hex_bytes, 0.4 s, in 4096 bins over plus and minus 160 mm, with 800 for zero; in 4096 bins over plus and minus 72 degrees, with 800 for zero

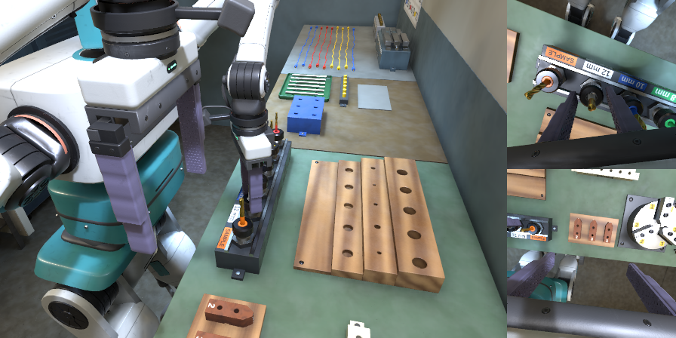R -97 253 313, 0 100 0, -25 0 -97, 128. L -14 480 587, 0 100 0, -27 0 96, 50. Base. Camera 581, -1 57 82, 100 2 0

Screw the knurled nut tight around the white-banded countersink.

8008008008008008000008018037FB7FF800484BD0800800800
